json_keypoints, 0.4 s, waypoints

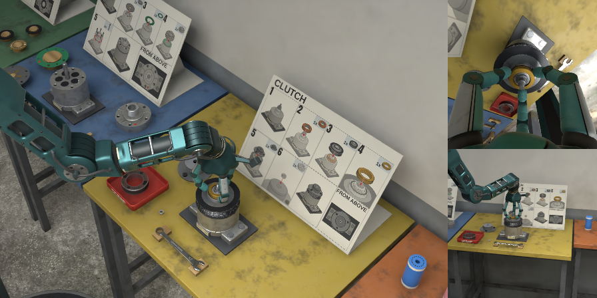R 568 44 961, -1 -1 -100, -77 -64 1, 45, tips 0 -31 152, 26 15 152, -27 16 152. Camera 443 -975 2177, 10 69 -72, 99 -14 0
{"arm": {"points": [569.6, 44.4, 1081.4, 593.4, 64.5, 961.0, 543.4, 22.6, 961.8], "thumb": [0.0, -31.5, 151.7], "index": [26.1, 15.1, 152.1], "middle": [-27.0, 15.6, 152.0]}}

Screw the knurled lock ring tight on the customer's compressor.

{"arm": {"points": [570.3, 43.2, 1082.5, 584.4, 71.7, 962.4, 555.0, 14.1, 962.6], "thumb": [0.0, -31.0, 151.5], "index": [26.1, 15.1, 151.2], "middle": [-26.2, 15.1, 151.7]}}
